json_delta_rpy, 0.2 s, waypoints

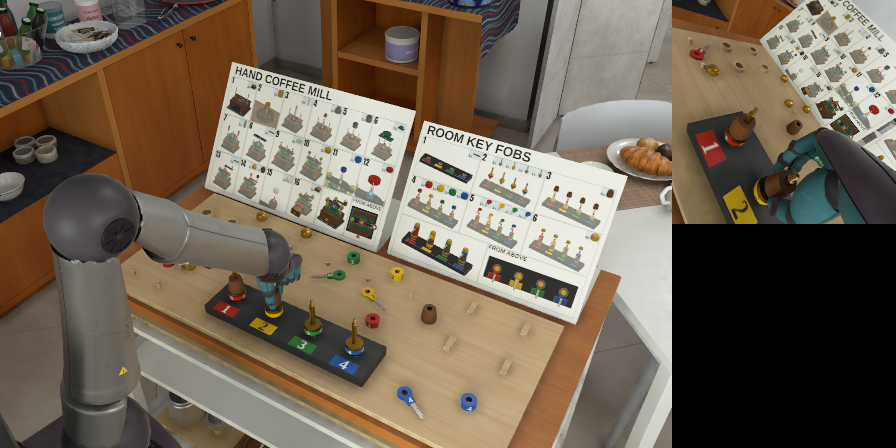R 461 115 907, 1 2 -100, 75 67 2, 22, tips 15 27 124, 24 65 126, 6 64 125, -10 43 56, -22 42 51. Base. Camera -104 -610 1783, 56 55 -61, 69 -72 -1

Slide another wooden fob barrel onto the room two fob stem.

{"arm": {"position": {"x": 0.2, "y": 0.0, "z": -10.7}, "rotation": {"roll": -0.1, "pitch": 0.0, "yaw": 0.0}, "grip": 0.07, "thumb": {"thumb_x": 2.1, "thumb_y": 12.6, "thumb_z": -3.2}, "index": {"index_x": -1.7, "index_y": -9.6, "index_z": -2.8}, "middle": {"middle_x": 0.0, "middle_y": -4.0, "middle_z": -1.3}, "ring": {"ring_x": -0.1, "ring_y": -0.4, "ring_z": 0.1}, "little": {"little_x": 0.4, "little_y": -0.2, "little_z": 0.2}}, "base": {"forward": 0.0, "left": 0.1, "turn_left": 0.0}}
